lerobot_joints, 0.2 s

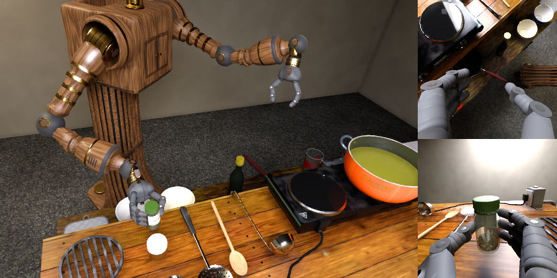R joints -25 42 103 -64 -48 -160, 493 -587 79, 80 -60 -1, -60 -80 0, 38, tips 0 -28 144, 23 26 146, 0 28 146, -23 27 146. L joints 69 -8 48 -156 110 -166, 736 51 264, 3 -43 -90, -100 4 -5, 66, tips 0 43 145, 23 -41 147, 0 -41 147, -23 -41 147. Torso joints 934. Camera 856 -1101 844, -29 76 -59, 91 41 8
{"right_j1.pos": -25.4, "right_j2.pos": 42.3, "right_j3.pos": 103.3, "right_j4.pos": -64.4, "right_j5.pos": -48.3, "right_j6.pos": -159.9, "right_grip.pos": 30, "right_thumb_x.pos": 0.0, "right_thumb_y.pos": -28.2, "right_thumb_z.pos": 143.9, "right_index_x.pos": 23.0, "right_index_y.pos": 26.5, "right_index_z.pos": 146.2, "right_middle_x.pos": 0.0, "right_middle_y.pos": 27.5, "right_middle_z.pos": 146.3, "right_ring_x.pos": -23.0, "right_ring_y.pos": 27.0, "right_ring_z.pos": 146.1, "left_j1.pos": 68.8, "left_j2.pos": -8.0, "left_j3.pos": 48.1, "left_j4.pos": -156.3, "left_j5.pos": 110.1, "left_j6.pos": -165.9, "left_grip.pos": 52, "left_thumb_x.pos": 0.0, "left_thumb_y.pos": 42.8, "left_thumb_z.pos": 145.2, "left_index_x.pos": 23.0, "left_index_y.pos": -41.1, "left_index_z.pos": 146.5, "left_middle_x.pos": 0.0, "left_middle_y.pos": -41.1, "left_middle_z.pos": 146.5, "left_ring_x.pos": -23.0, "left_ring_y.pos": -41.1, "left_ring_z.pos": 146.5, "t1.pos": 934.1}

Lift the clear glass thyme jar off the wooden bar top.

{"right_j1.pos": -24.3, "right_j2.pos": 41.8, "right_j3.pos": 105.4, "right_j4.pos": -66.9, "right_j5.pos": -41.5, "right_j6.pos": -161.1, "right_grip.pos": 18, "right_thumb_x.pos": 0.0, "right_thumb_y.pos": 2.8, "right_thumb_z.pos": 130.9, "right_index_x.pos": 23.0, "right_index_y.pos": 10.0, "right_index_z.pos": 141.5, "right_middle_x.pos": 0.0, "right_middle_y.pos": 9.2, "right_middle_z.pos": 141.2, "right_ring_x.pos": -23.0, "right_ring_y.pos": 10.3, "right_ring_z.pos": 141.4, "left_j1.pos": 69.1, "left_j2.pos": -7.9, "left_j3.pos": 47.6, "left_j4.pos": -156.2, "left_j5.pos": 109.9, "left_j6.pos": -166.0, "left_grip.pos": 53, "left_thumb_x.pos": 0.0, "left_thumb_y.pos": 43.6, "left_thumb_z.pos": 145.4, "left_index_x.pos": 23.0, "left_index_y.pos": -40.5, "left_index_z.pos": 146.9, "left_middle_x.pos": 0.0, "left_middle_y.pos": -40.5, "left_middle_z.pos": 146.9, "left_ring_x.pos": -23.0, "left_ring_y.pos": -40.5, "left_ring_z.pos": 146.9, "t1.pos": 934.0}
